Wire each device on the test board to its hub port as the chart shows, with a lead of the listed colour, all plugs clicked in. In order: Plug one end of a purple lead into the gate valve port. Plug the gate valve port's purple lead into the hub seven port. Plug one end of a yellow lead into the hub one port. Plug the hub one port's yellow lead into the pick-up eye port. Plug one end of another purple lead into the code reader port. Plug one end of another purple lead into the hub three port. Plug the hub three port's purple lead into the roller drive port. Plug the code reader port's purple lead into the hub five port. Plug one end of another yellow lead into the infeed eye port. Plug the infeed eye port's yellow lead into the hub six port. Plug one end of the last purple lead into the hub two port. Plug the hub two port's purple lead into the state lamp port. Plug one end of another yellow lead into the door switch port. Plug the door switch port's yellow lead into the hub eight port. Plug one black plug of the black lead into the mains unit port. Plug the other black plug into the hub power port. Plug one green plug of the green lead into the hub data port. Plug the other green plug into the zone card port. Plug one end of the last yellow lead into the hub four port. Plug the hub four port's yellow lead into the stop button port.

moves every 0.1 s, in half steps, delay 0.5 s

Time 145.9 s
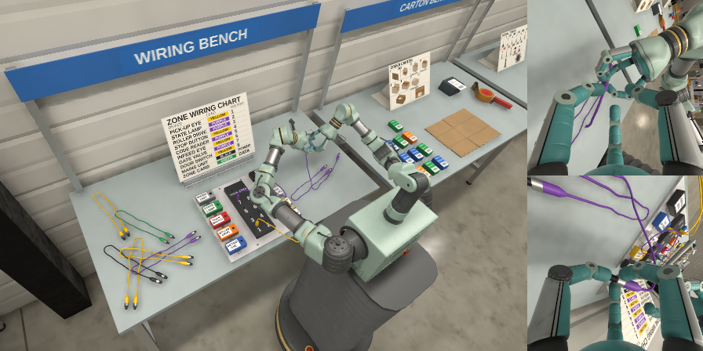C551 R589798537447577463437436456013t500486630i513507631m487507631e670780517 L579779530567557547547418533034t500525647i522487647m479487646e523766437

L501500497
L504506500
L512518504503498501500
Rt500505498 L521532509504496500500
R501496497 L524542512506496500500
L525546513
L519544509
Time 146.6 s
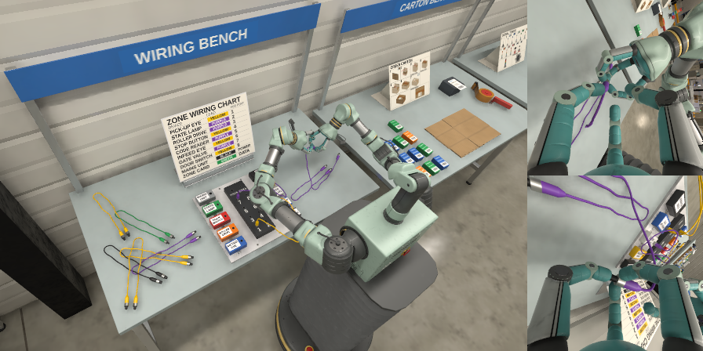C551 R589798537447577463437436456013t500486630i513507631m487507631e670780517 L579779530567557547547418533034t500525647i522487647m479487646e523767437

L514538507502498499500
L510528502
L506518500
L504508498
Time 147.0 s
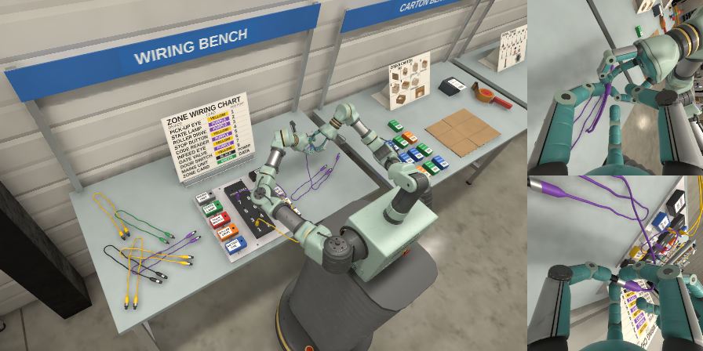C551 R589798537447577463437436456013t500485631i513507631m487507631e670780517 L582784532567556549546417532034t500525647i522487647m479487646e525771437

hold
hold
Lt500495500i497502500m503502500
Lt500494500i496503500m504503500
